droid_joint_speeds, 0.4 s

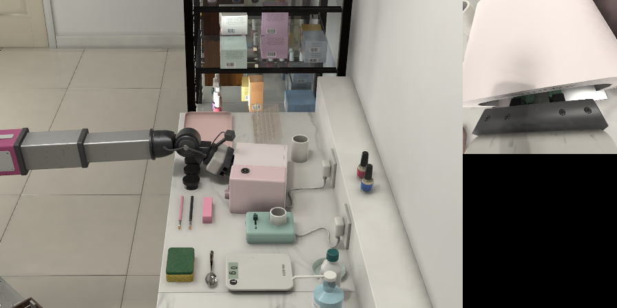R joints -44 94 158 172 -12 -33 -167, 698 695 27, 71 52 -47, 60 -80 0, 24. Camera 1889 -554 1145, -60 61 -52, 71 70 0

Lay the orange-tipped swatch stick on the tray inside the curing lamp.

[0.00, 0.01, -0.006, -0.006, 0.00, -0.01, 0.00, 0.74]
